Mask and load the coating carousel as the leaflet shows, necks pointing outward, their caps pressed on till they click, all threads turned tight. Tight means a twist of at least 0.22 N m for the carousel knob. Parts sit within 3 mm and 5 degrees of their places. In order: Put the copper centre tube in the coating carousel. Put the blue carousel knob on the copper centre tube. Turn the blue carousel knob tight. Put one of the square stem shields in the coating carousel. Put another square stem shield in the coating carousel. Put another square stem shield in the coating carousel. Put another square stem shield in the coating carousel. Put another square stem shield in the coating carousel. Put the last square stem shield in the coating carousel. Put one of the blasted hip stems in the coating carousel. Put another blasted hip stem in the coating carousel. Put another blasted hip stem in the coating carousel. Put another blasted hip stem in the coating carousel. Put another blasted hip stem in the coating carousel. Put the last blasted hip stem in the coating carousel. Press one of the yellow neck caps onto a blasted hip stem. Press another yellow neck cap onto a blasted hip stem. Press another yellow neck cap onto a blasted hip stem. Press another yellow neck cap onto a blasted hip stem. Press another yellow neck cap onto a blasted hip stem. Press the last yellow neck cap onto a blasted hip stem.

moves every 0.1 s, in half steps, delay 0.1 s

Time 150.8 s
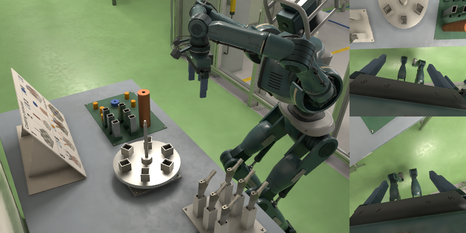C535 R526683588500600501472499596110e534640661 L522657512500600501472499596110e593614488

hold
R500496500 L500496500
R500488500e500488500 L500488500e500488500
R500476500e500474500 L500476500e500474500
R500466500e500464500 L500466500e500464498
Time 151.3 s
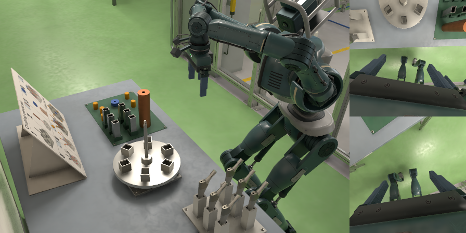C535 R526681588500600501472499596110e534639661 L522655512500600501472499596110e593613488

R500458500e500458500 L500458500e500460500
R500448500e500456498 L500448500e500456502
R500448500e500456498 L500448500e500456502
R500454500e500456500 L500454500e500456502
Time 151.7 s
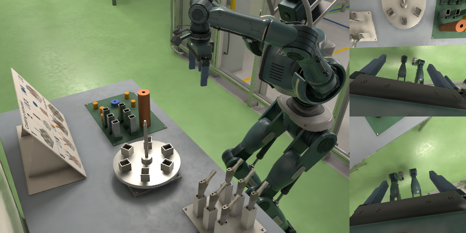C535 R526671588500600501472499596110e534630661 L522645512500600501472499596110e593604489

R500458500e500456500 L500458500e500458500
R500458500e500456500 L500458500e500458500
R500458500e500458500 L500460500e500458500
R500458500e500458500 L500458500e500458500
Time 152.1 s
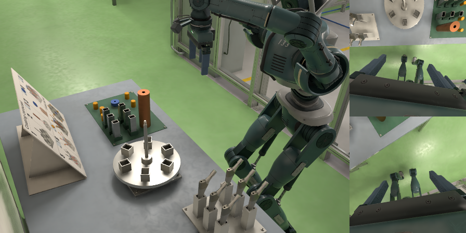C535 R526662588500600501472499596110e534620661 L522635512500600501472499596110e593595489

R500460500e500458500 L500458500e500458500
R500460500e500460500 L500460500e500458500
R500460500e500460500 L500462500e500458500
R500460500e500460500 L500462500e500460500
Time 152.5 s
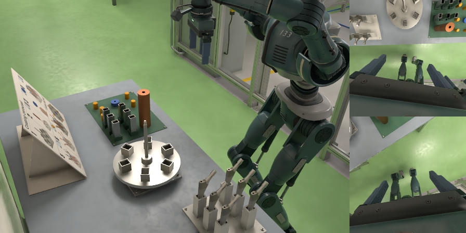C535 R526652588500600501472499596110e534611661 L522626512500600501472499596110e593585489

R500460500e500460500 L500460500e500460500
R500462500e500460500 L500460500e500460500
R500462500e500460500 L500460500e500460500
R500464500e500462500 L500466500e500462498
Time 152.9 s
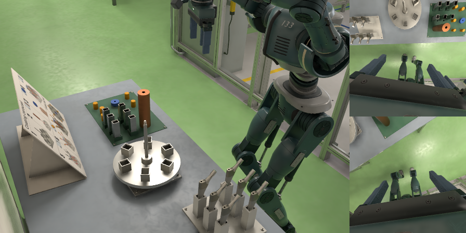C535 R526644588500600501472499596110e534602661 L522617512500600501472499596110e593576489

R500474500e498466502 L500474500e500464496
R500486500e498480502 L500486500e500478496
hold
hold
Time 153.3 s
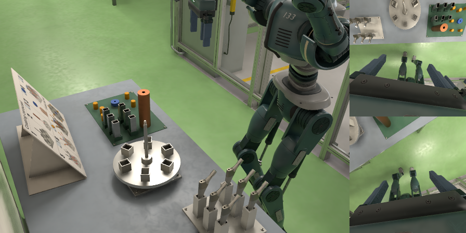C535 R526639588500600501472499596110e534595661 L522613512500600500472499596110e593569488

hold
hold
L500498500
R500500500 B503501502
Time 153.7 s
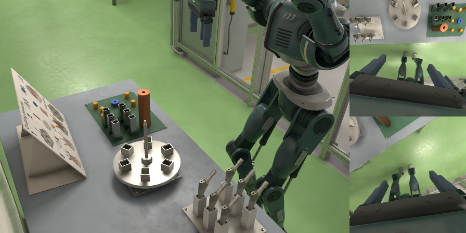C535 R526639588500600501472499596110e534596661 L522612512500600501472499596110e593569488

B511503509
B523506518
B534509527
B544512535
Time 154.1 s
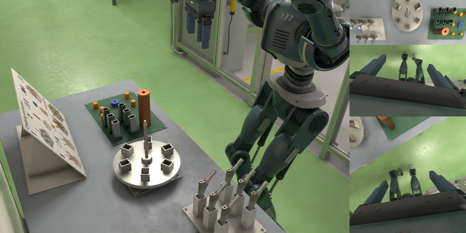C535 R521639581500600500469500595110e528596656 L520612505499600500469500595110e591569485

B552515541
B557517545
B560518548
B561518549
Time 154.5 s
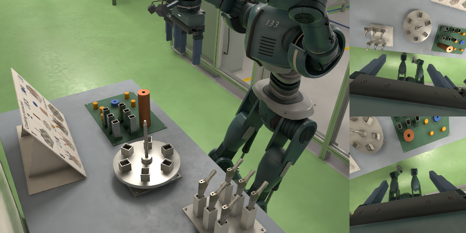C535 R502639553500600501457499590110e501596631 L510612477500600500457499590110e585569468

B559518547
B554516543
B547514538
B539511532
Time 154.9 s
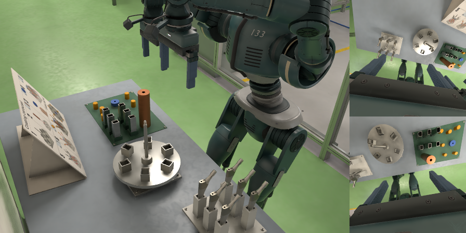C535 R486639520500600501445499583110e473596597 L505613446500600501445499583110e580569448

B529508524
B518505515
hold
hold
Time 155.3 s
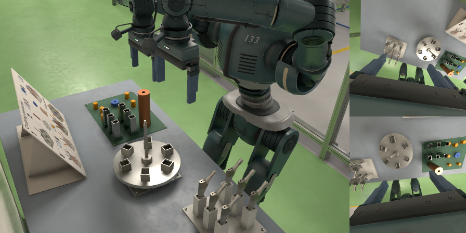C535 R480639505500600501439499580110e461596577 L504613432500600501439499580110e578569437

hold
hold
hold
hold
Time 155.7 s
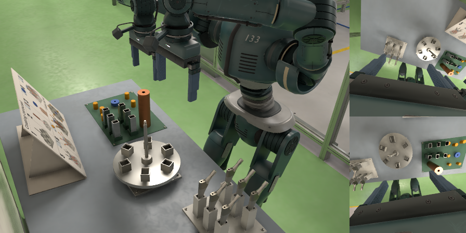C535 R481639506500600501440499580110e461596577 L504612433500600500440499580110e578569437

hold
hold
hold
R498500514500500500460 L514506500500500500460
R496504532500502500500 L530518502500502500460
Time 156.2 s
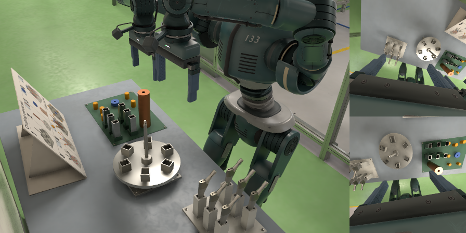C535 R480639506500600501440499580110e461596577 L504612433500600500439499580110e578569437

R492526552500504500500 L544542502500502500460
R489550566500504500500 L552568502500502500460
R487564572500504500500 L556582503500504500460
R487566574500506500500 L558584505500504500460e556538457
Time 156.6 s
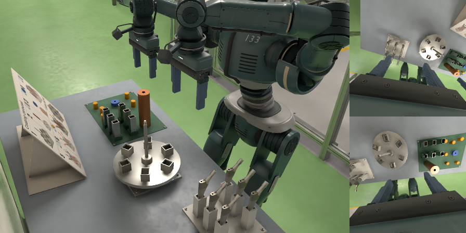C535 R479645516500600500441500581079e460600588 L513622434499600500441500580079e588571431

R489566574500506500500 L558584505500504500463e552542460
R489566574502506500500 L558586505
R487566574 L560586505500502500500e550552464
R487568574500504500500 L560586503500504500500e548556466
